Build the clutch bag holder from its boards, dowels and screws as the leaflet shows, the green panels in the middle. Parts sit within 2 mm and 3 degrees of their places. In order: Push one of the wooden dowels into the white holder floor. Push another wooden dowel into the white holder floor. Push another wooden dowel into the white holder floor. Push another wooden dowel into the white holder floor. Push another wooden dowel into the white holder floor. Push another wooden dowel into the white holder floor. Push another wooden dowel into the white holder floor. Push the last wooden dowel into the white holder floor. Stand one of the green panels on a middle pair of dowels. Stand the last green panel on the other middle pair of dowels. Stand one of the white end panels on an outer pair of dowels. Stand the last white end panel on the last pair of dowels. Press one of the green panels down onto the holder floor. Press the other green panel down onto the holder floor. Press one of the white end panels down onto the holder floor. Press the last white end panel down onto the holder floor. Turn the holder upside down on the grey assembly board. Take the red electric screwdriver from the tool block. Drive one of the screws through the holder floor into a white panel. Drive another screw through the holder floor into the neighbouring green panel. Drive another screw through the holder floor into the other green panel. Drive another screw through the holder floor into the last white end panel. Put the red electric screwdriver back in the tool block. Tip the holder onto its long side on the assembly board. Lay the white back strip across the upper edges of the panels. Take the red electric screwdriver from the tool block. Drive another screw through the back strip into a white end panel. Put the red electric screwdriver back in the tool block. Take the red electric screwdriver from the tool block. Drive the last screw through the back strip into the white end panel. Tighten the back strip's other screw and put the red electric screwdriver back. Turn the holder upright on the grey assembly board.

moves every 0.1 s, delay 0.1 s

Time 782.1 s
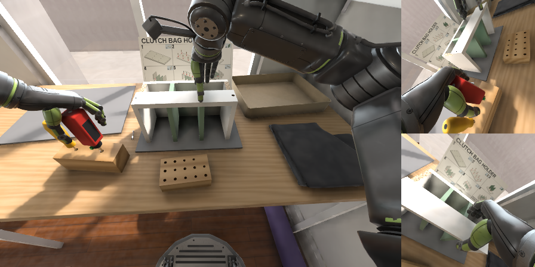C548 R502559350500600500493500600078t515500624i521593625m504593625r487594621l472594607e577532309 L425573321502600498435500424073t515498624i521410625m504410625r488410622l473410609e370551246 E500547

L502484499l500498500
L501480499l501501501
L501479499
L501478500l500499500
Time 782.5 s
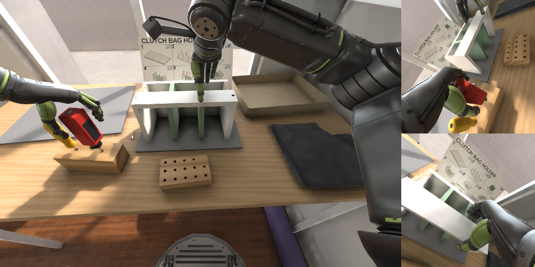C548 R502559350500600500493500600078t515500624i521593625m504593625r487594621l472594607e577532309 L425567321502600498435500424072t516497624i521410625m504410625r488410622l473408608e370550249 E500547

L501478499l499499500
L501478499
L501478499
L502479499e502492506
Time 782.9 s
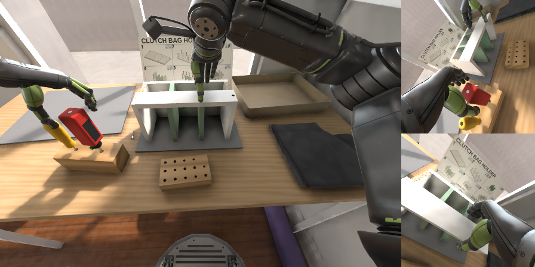C548 R502559350500600500493500600078t515500624i521593625m504593625r487594621l472594607e577532309 L425558321502600499435500424072t516497624i521410625m504410625r488410622l472408608e371548253 E500547

L502479499
L501481499
L501485499
L501491499
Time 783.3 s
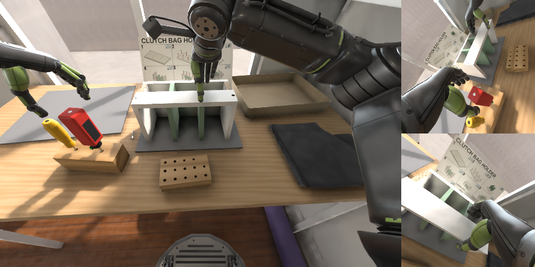C548 R502559350500600500493500600078t515500624i521593625m504593625r487594621l472594607e577532309 L425550321502600498435500424072t516497624i521410625m504410625r488410622l472408608e372544256 E500547

hold
L501498499
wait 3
L501499498
hold
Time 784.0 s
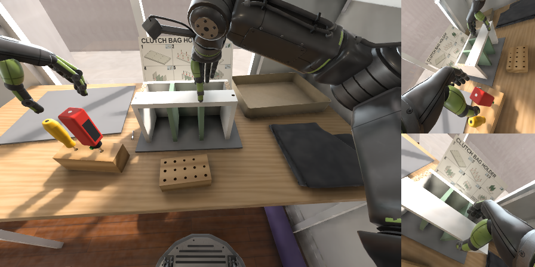C548 R502559350500600500493500600078t515500624i521593625m504593625r487594621l472594607e577532309 L425548321501600498435500424072t516497624i521410625m504410625r488410622l472408608e373544256 E500547

L501498498
L501498498
hold
hold
R498504501
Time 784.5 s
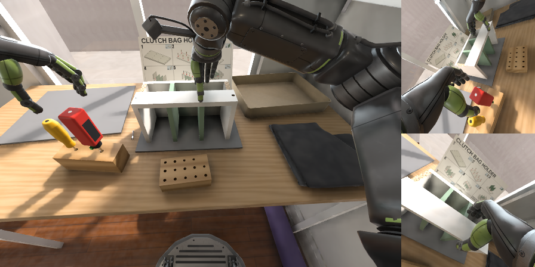C548 R502559350500600500493500600078t515500624i521593625m504593625r487594621l472594607e577532309 L425548321502600498435500424072t516497624i521410625m504410625r488410622l472408608e373544256 E500547

R495509503
R496512502
R499512500
R501510500 L501499499
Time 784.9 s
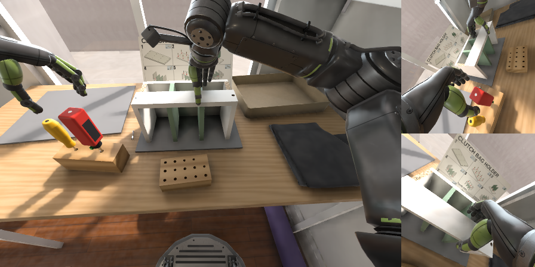C548 R500564351500600500493500600078t515500624i521593625m504593625r487594621l472595607e576535310 L425548321502600498435500424072t516497624i521410625m504410625r488410622l472408608e373544256 E500547

R501505501
R501502502
R501500502
R501499501
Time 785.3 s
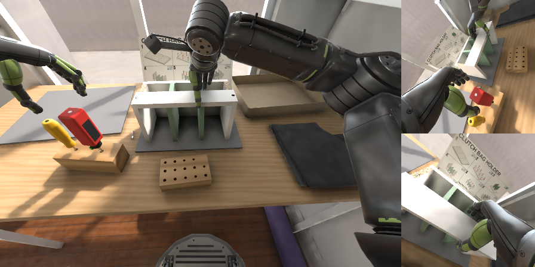C548 R501566352500600500493500600078t515500624i521593625m504593625r487594621l472595607e576536310 L425548321501600498435500424072t516497624i521410625m504410625r488410622l472408608e372544256 E500547

hold
hold
R501499500
R501499501
hold
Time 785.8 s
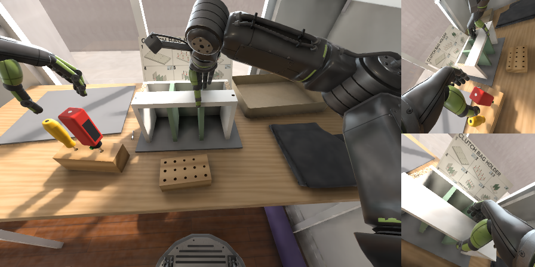C548 R500566353500600500493500600078t515500624i521593625m504593625r487594621l472595607e576536310 L425548321502600498435500424072t516497624i521410625m504410625r488410622l472408608e372544256 E500547

hold
hold
Rt500501500
R501499500
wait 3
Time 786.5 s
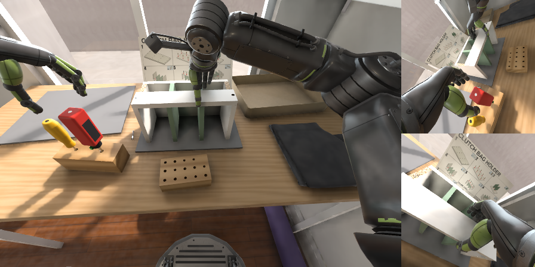C548 R500566353500600500493500600078t515500624i521593625m504593625r487594621l472595607e576536310 L425548321501600498435500424072t516497624i521410625m504410625r488410622l472408608e373544256 E500547

Li500499500
Rt500501501 Lt500504501i499495501m500512497r500507499l501501500
Lt500509500i497490500m501535481r500528491l503519502
Rt501502501 Lt500513499i495488499m502541462r501547468l506543490
Rt501502500 Lt500511498i496491498m502529459r502539453l506549463
Lr501518459l503528452
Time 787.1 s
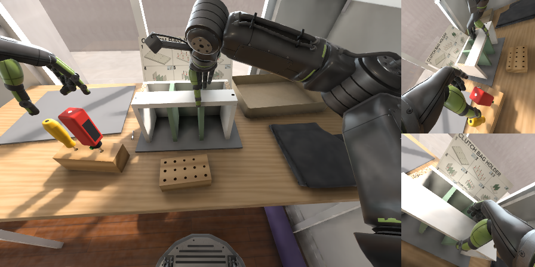C548 R500566353500600500493500600078t515500625i521593625m504593625r487594621l472595607e576536310 L425548321501600498435500424069t515506624i518399625m505446604r488442609l476433610e373544256 E500547

Lr501503478l500506467
Lm500501494l499498486
Lm500500495l500499496
R501499498 Lr500500498
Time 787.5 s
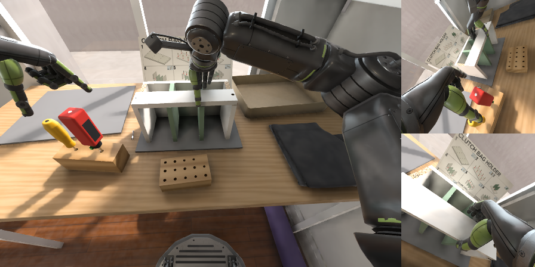C548 R500566353500600500493500600077t515501625i521593625m504593625r487594621l472595607e576536310 L425548321501600498435500424072t515512623i516394624m506457576r490460567l478461561e373544256 E500547

R501499496 Ll501500499
R501496495t500499500
R501492496
R501488498
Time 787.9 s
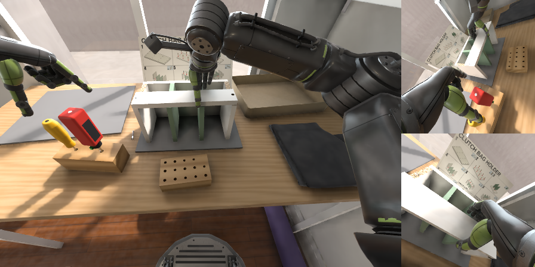C548 R501565352500600500493500600077t515501625i521593625m504593625r487594621l472595607e576535310 L425548321502600498435500424072t515512623i516394624m506457574r490460566l479461560e373544256 E500547

R501484499
R497486499e494489498
R489492499
R479497498
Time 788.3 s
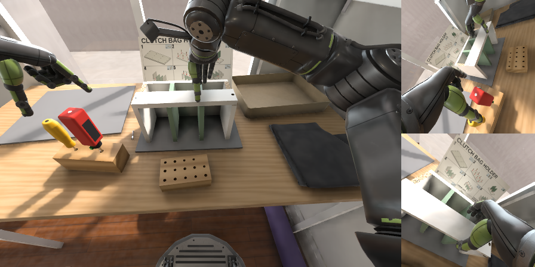C548 R500560352500600500493500600078t515500625i521593625m504593625r487594621l472595607e575532309 L425548321501600498435500424072t515512623i516394624m506457574r490460566l479461560e372544256 E500547

R471498499
R466498499
R464498499
R466493499
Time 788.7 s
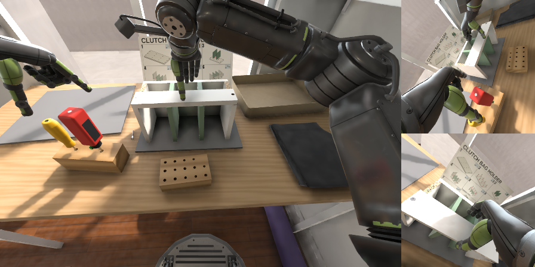C548 R486559352500600500493500600078t515500625i521593625m504593625r487594621l472595607e559530310 L425548321501600498435500424072t515512623i516394624m506457574r490460566l479461560e373544256 E500547

R470485499e467484493
R473478499e470472487
R476475500e470470483
R482478500e476478485 L505498499500502499500t500485501i500511501
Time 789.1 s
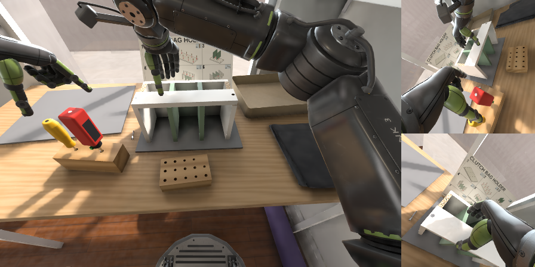C548 R472553352501600500493500600078t515500625i521593625m504593625r487594621l472595607e545521305 L425548321501600498435500424072t515512623i516394624m506457574r490460566l479461560e373544256 E500547

R491487500e486490492 L513497499498505498500t500483500
R498494500 L520496500497507498500t499485496i499513499
L523496501497509498500t499490490i499514488
L519496501497508498500t501489484i501515483
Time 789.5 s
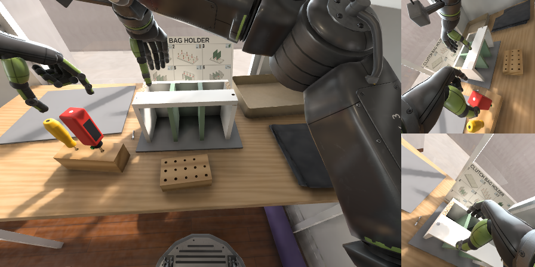C548 R468549353500600500493500600078t515500625i521593625m504593625r487594621l472595607e542518304 L431547321504600495429499430046t515494621i515410624m506457574r490460566l479461560e375542261 E500547

L509498499t501490487i501510486
R500499498 L502499498t501487492i501509494
Lt501490498i501510499
Lt501496499i501505499
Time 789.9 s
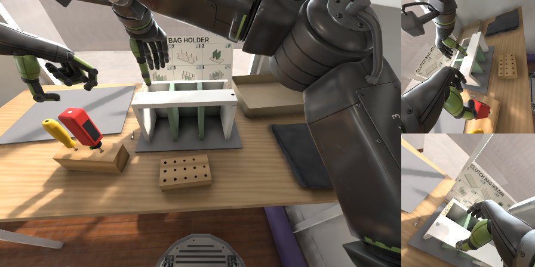C548 R468549352500600500493500600078t515500625i521593625m504593625r487594621l472595607e542518303 L434547321505600493425499434023t516479607i516426608m506457574r490460566l479461560e375542263 E500547

Li501505500
Lt500501500 B500501499
Lt499500500 B501506494
Lt500496500 B501515486
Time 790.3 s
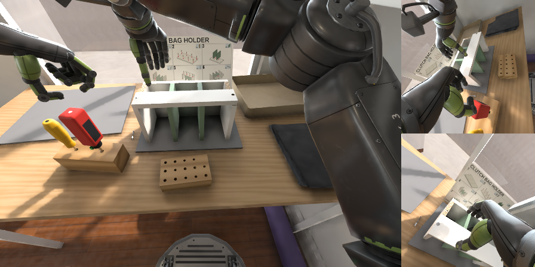C548 R468549352500600500493500600078t515500625i521593625m504593625r487594621l472595607e542518303 L434547321505600493425499434017t517477606i517432608m506457574r490460566l479461560e375542263 E500547

Lt500498500i500503499 B502525477
Lt501493498i501508497m500500498r500499498l500500498 B504534469
Lt500497499i500503499m501500500r500499500l500500499 B505542462
Lt500499501i499497501m500500501r500500501 B506548457
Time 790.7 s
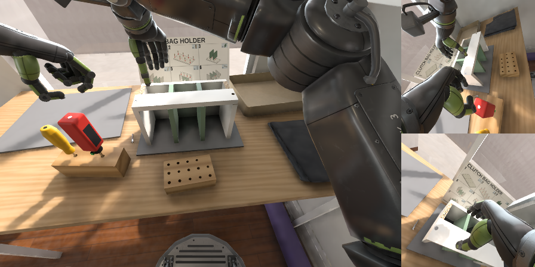C548 R468549353500600500493500600078t515500625i521593625m504593625r487594621l472595607e540518304 L434547321505600493425499434012t517473606i518436607m506457573r490460565l479461559e374542263 E500547

Ll500500501 B507552453
B507553451
Lt500501500i500499500 B507553451
B506551453
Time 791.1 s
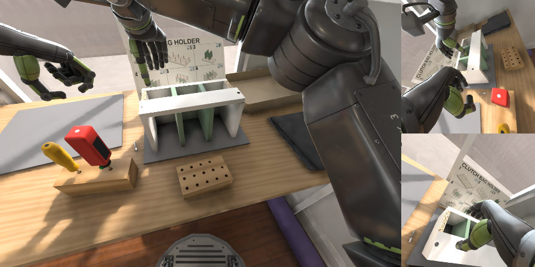C548 R468549353500600500493500600078t515500625i521593625m504593625r487594621l472595607e541518303 L434547321505600493425499434012t517472607i517433608m506457574r490460566l478461560e373542266 E500547

B506547456
B505541462
B504534469
B503525477
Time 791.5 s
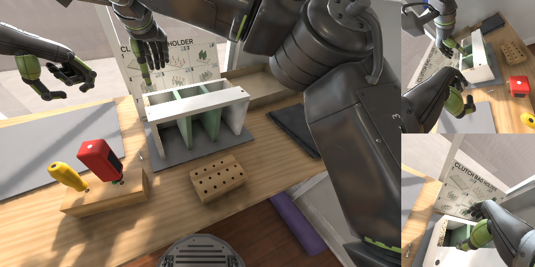C548 R469549352500600500493500600078t515500625i521593625m504593625r487594621l472595607e542518303 L435547321505600493425499434013t517473607i517433608m506457574r490460566l478461560e375542264 E500547

B501515486
hold
hold
hold
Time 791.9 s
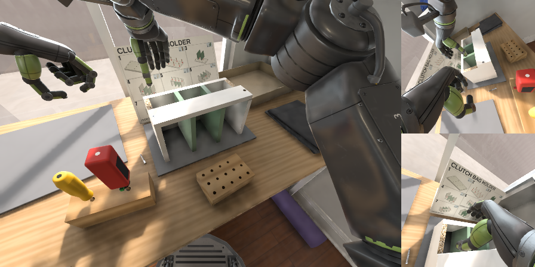C548 R469549352500600500493500600078t515500625i521593625m504593625r487594621l472595607e544518303 L435547321505600493425499434013t517473607i517433608m506457574r490460566l478461560e376541263 E500547

hold
hold
hold
hold
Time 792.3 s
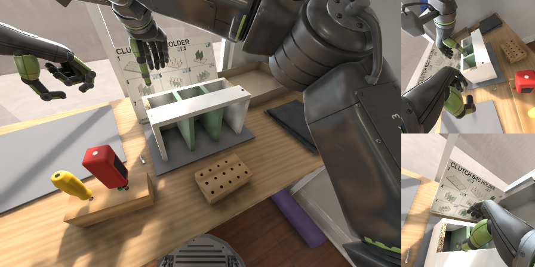C548 R468549352500600500493500600078t515500625i521593625m504593625r487594621l472595607e542518303 L434547321505600493425499434013t517473607i517433608m506457574r490460566l478461560e375542263 E500547

hold
hold
hold
R501498499500497502500 L501493498499502500500
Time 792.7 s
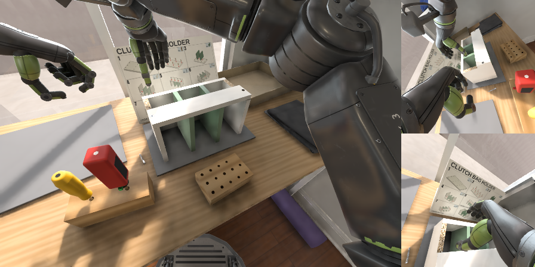C548 R468549352500600500493500600078t515500625i521593625m504593625r487594621l472595607e542518303 L434547321505600493425499434013t517473607i517433608m506457574r490460566l478461560e375542263 E500547

R503497498501493504500e513498502 L502488497498505501500
R508497496501489506500 L506486494498506501500
R513497493501486507500 L509487490498507501500
R519498489501485508500 L510492487498507501500
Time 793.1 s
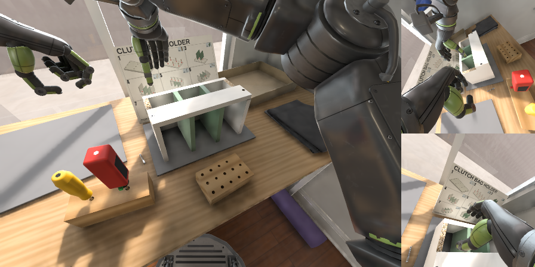C548 R470548352494600501481498598078t515500625i521593625m504593625r487594621l472595607e553519306 L436543319503599490421497439013t517473607i517433608m506457574r490460566l478461560e377539266 E500547

R524499485501484509500 L511498485497508501500
R533502480501484509500 L513505483497507501500
R540505477502485508500e561518497 L515511483497507500500
R545507477502487506500e560518491 L515516485498506500500
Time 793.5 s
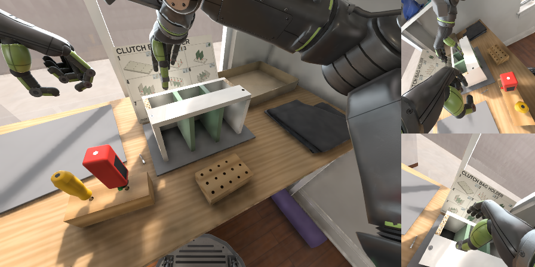C548 R481549344481598500459492591078t515500625i521593625m504593625r487594621l472595607e577526306 L440543312501599486414493449013t517473607i517433608m506457574r490460566l478461560e377539267 E500547

R547508477501489505500 L514519489498505500500
R547510477500491504500 L513521492498505499500
R548510479500493502500 L512523495498504499500
R548511481500494501500 L511524499498503499500
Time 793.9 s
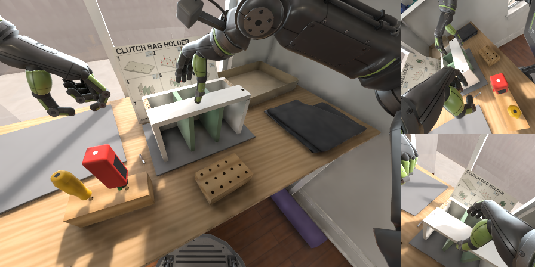C548 R498552336474597500447486584078t515500625i521593625m504593625r487594621l472595607e596533301 L445551308500599483411492456013t517473607i517433608m506457574r490460566l478461560e376542266 E500547

R548512482500496501500 L510525501499503499500
R548513483500498500500e541515466 L509526504499503499500e499506500
R548513484500499498500e538512463 L508527507499502499500e500505501
R548514486500500497500 L508529509499502498500
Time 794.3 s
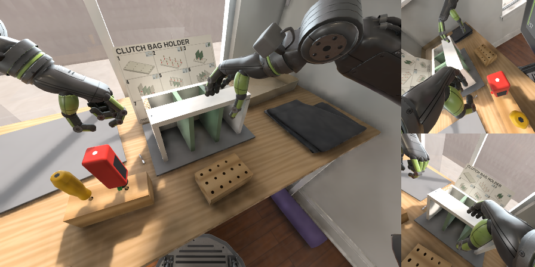C548 R521559327473596499442485580078t515500625i521593625m504593625r487594621l472595607e619543284 L449564310500598480409492460013t517473607i517433608m506457574r490460566l478461560e376546267 E500547

R548515488500502496500 L507531512500502498500
R547517491499505494500 L506532515500501498500
R544518493499509491500 L504533517500500497500
R535517496499511490500 L503530516500500497500
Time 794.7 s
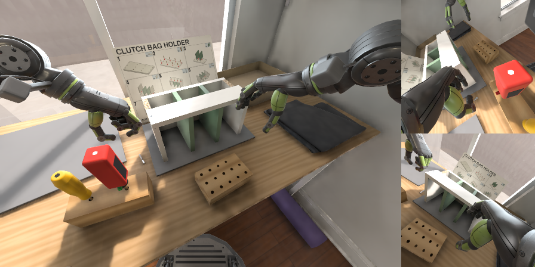C548 R542566323480598500446489583078t515500625i521593625m504593625r487594621l472595607e630548268 L452578316503598479407495462013t517473607i517433608m506457574r490460566l478461560e376551270 E500547

R525515498498513489500 L501524513500499497500
R515511500498512490500 L500517508501499497500
R507508500499510491500 L499511504501499498500
R502504500500507494500 L499506502
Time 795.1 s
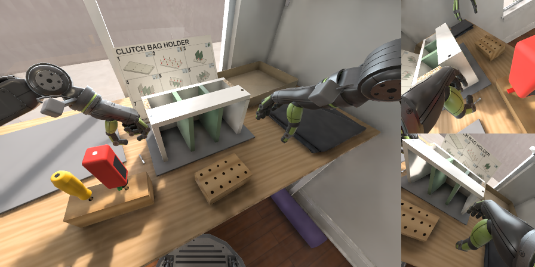C548 R552572322495600500461498592078t515500625i521593625m504593625r487594621l472595607e630548267 L453588321508597479408499462013t517473607i517433608m506457574r490460566l478461560e377554270 E500547

R500502500500504496500 L500502500
R500500499500502498500 L501500499500500499500
hold
R500499499
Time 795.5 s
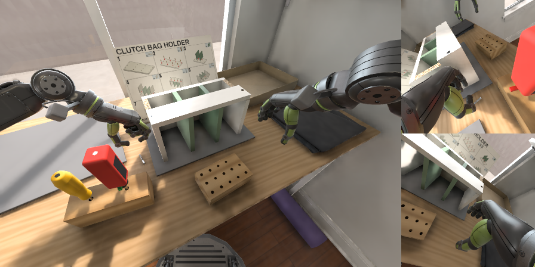C548 R553574323500600500466500594078t515500625i521593625m504593625r487594621l472595607e629547269 L453590322509597479408500461013t517473607i517433608m506457574r490460566l478461560e377554270 E500547

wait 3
R499500499
L499499499
hold
hold
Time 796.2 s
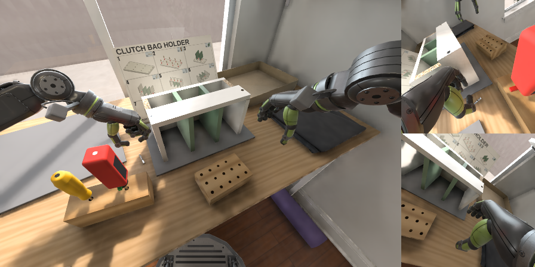C548 R553574323500600500466500594078t515500625i521593625m504593625r487594621l472595607e629547269 L453589322509597479408500461013t517473607i517433608m506457574r490460566l478461560e376554270 E500547

hold
R500499500 L500507499500499500500
L500516500500498500500
L500521500500498500500
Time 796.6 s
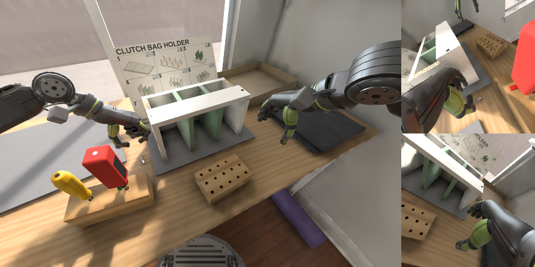C548 R553574323500600500466500594078t515500625i521593625m504593625r487594621l472595607e629547269 L453592322509597479408500460013t517473607i517433608m506457574r490460566l478461560e376555270 E500547

L501522499501498500500e498503496
L501521499e499501498
Re500497499 L500519499500499500500e500503500
L500517499
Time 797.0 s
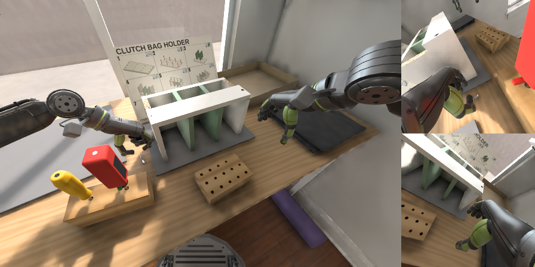C548 R553574323500600500466500594078t515500625i521593625m504593625r487594621l472595607e629546269 L453602322510597479409500458013t517473607i517433608m506457574r490460566l478461560e376557269 E500547

L500514500
L500513500
L500512499
L500507499
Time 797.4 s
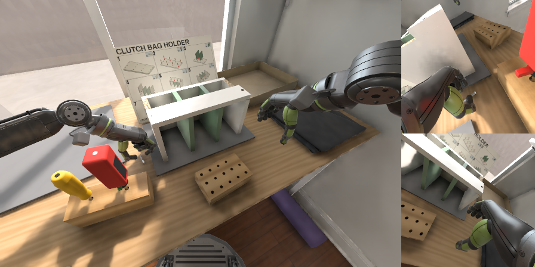C548 R553574323500600500466500594078t515500625i521593625m504593625r487594621l472595607e629546269 L453609322510597479409500458013t517473607i517433608m506457574r490460566l478461560e376559269 E500547

L500502499
hold
hold
L500502499
L500506499
